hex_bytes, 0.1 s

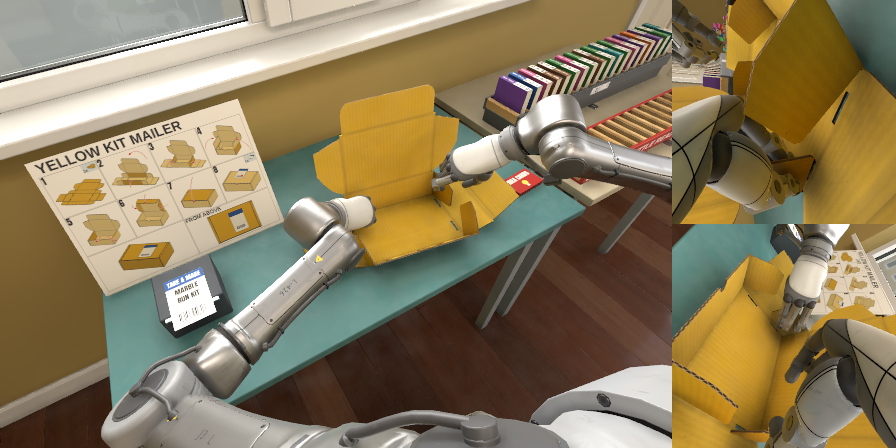R 222 548 581, -13 91 40, -98 -7 -16, 24, tips 15 22 122, 17 79 123, 7 47 80, -11 44 71. L -7 617 562, -19 73 65, -96 1 -29, 0, tips 17 -41 134, 25 -53 135, 9 -54 135, -11 -55 131. Base. Camera 649, -5 75 66, 100 7 0

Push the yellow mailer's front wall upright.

83E8397AE8028508D6C3A800800800800800800800800800800800800800800800800800800FFD800800800800800800800800800800800800800800800
